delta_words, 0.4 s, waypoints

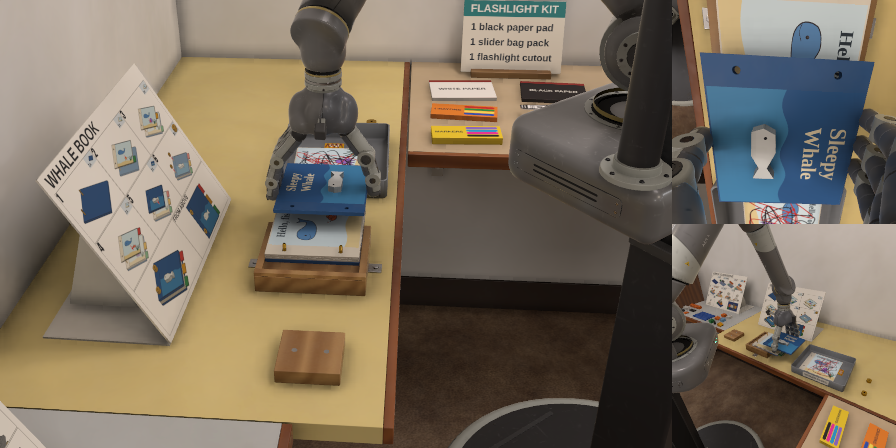R -28 716 1313, -1 100 -1, -100 -1 9, 146, tips 0 -86 177, 30 84 178, 0 84 178, -30 84 179. Base. Camera 804, -1 52 85, 100 1 0

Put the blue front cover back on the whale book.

R left 9 down 6 near 68 tipaway 0 close 15t500508503i500496501m500496501r500498501 B500500500
